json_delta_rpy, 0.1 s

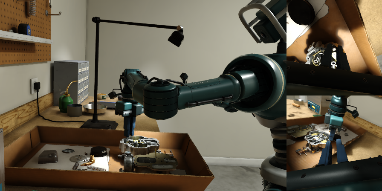R 407 193 182, 6 98 -21, 91 3 42, 12. L 417 367 80, 0 0 -100, 0 -100 0, 12. Camera -231 1007 368, 67 -73 -16, -73 -68 6

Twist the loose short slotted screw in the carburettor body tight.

{"left": {"rotation": {"roll": 0.0, "pitch": -0.1, "yaw": 11.9}}}
